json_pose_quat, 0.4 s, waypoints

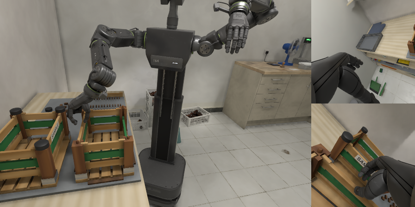R 677 -205 197, -1 -2 -100, 55 -84 1, 21, tips 13 22 104, 20 56 105, 5 56 106, -8 34 55, -18 33 49. L 491 290 499, 0 0 -100, -100 0 0, 81, tips 13 10 103, 18 -89 104, 3 -90 105, -11 -90 102, -24 -88 86. Base. Camera 1182 215 570, -88 -22 -42, -27 96 7
{"right": {"position": [0.677, -0.205, 0.197], "rotation": [0.006, 0.958, 0.286, -0.009], "gripper": 0.021, "thumb": [0.013, 0.022, 0.104], "index": [0.020, 0.056, 0.105], "middle": [0.005, 0.056, 0.106], "ring": [-0.008, 0.034, 0.055], "little": [-0.018, 0.033, 0.049]}, "left": {"position": [0.491, 0.290, 0.499], "rotation": [0.002, 0.707, -0.707, 0.000], "gripper": 0.081, "thumb": [0.013, 0.010, 0.103], "index": [0.018, -0.089, 0.104], "middle": [0.003, -0.090, 0.105], "ring": [-0.011, -0.090, 0.102], "little": [-0.024, -0.088, 0.086]}, "base": [0.000, 0.000, 0.000]}

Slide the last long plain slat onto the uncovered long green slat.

{"right": {"position": [0.594, -0.287, 0.231], "rotation": [0.006, 0.866, 0.500, -0.007], "thumb": [0.012, 0.022, 0.104], "middle": [0.005, 0.055, 0.106], "little": [-0.018, 0.033, 0.050]}, "left": {"position": [0.491, 0.287, 0.499], "rotation": [0.000, 0.707, -0.707, -0.001]}}
